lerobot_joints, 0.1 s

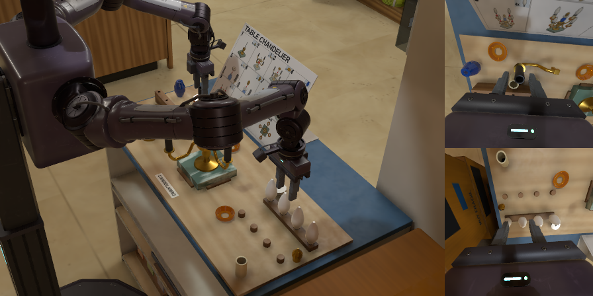R joints 121 54 -135 92 -70 17 -57, 505 -366 1009, 0 0 -100, -1 100 0, 43. L joints 95 29 -122 58 -65 19 -58, 610 285 916, 0 0 -100, 0 -100 0, 43. Torso joints 791. Base. Camera -199 -1228 2022, 40 67 -62, 86 -50 1
{"right_j1.pos": 121.2, "right_j2.pos": 54.0, "right_j3.pos": -134.7, "right_j4.pos": 92.3, "right_j5.pos": -70.5, "right_j6.pos": 16.6, "right_j7.pos": -56.5, "right_grip.pos": 39, "left_j1.pos": 94.7, "left_j2.pos": 29.0, "left_j3.pos": -122.5, "left_j4.pos": 58.3, "left_j5.pos": -65.3, "left_j6.pos": 18.8, "left_j7.pos": -57.8, "left_grip.pos": 40, "t1.pos": 790.7, "forward.pos": 0.0, "left.pos": 0.0, "turn_left.pos": 0.0}

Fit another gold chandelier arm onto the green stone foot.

{"right_j1.pos": 121.2, "right_j2.pos": 54.0, "right_j3.pos": -134.7, "right_j4.pos": 92.4, "right_j5.pos": -70.5, "right_j6.pos": 16.6, "right_j7.pos": -56.5, "right_grip.pos": 39, "left_j1.pos": 92.1, "left_j2.pos": 28.1, "left_j3.pos": -122.6, "left_j4.pos": 56.3, "left_j5.pos": -63.3, "left_j6.pos": 18.3, "left_j7.pos": -57.9, "left_grip.pos": 40, "t1.pos": 790.7, "forward.pos": 0.0, "left.pos": 0.1, "turn_left.pos": 0.0}
